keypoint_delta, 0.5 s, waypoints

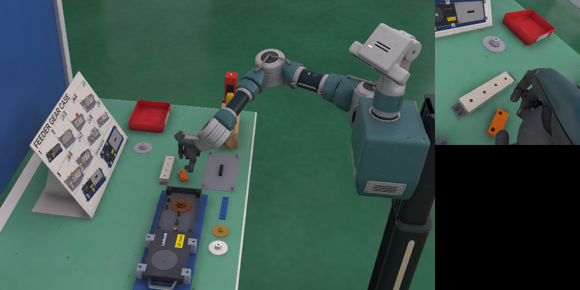R -77 1173 1434, -24 97 -9, -35 0 94, 27, tips 16 18 107, 16 76 108, 6 44 74, -10 40 66, -21 39 60. Base. Camera 1236, 2 60 80, 100 -3 0

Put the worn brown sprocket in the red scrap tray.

R490488449528505518512503486t501506500i501490500m500500501r500501500l500500500 B500500500
